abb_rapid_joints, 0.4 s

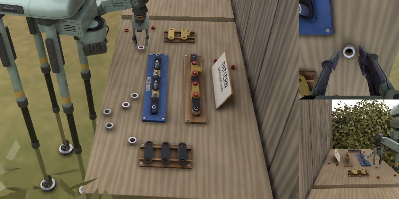R joints -118 81 62 141 73 114 57, 396 228 52, 0 0 -100, -99 -15 0, 47. Torso joints 617. Base. Camera 777 -1319 1125, -16 71 -68, 98 21 -1
MoveAbsJ [-117.7,81.3,61.5,140.6,72.9,114.3,56.7], vmax, fine, tool0;
g_MoveTo 46.5;
Set_torso [617.5];
Set_base [0.0,0.0,0.0];

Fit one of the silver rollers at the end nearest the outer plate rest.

MoveAbsJ [-119.3,80.9,65.3,141.7,76.0,112.1,58.1], vmax, fine, tool0;
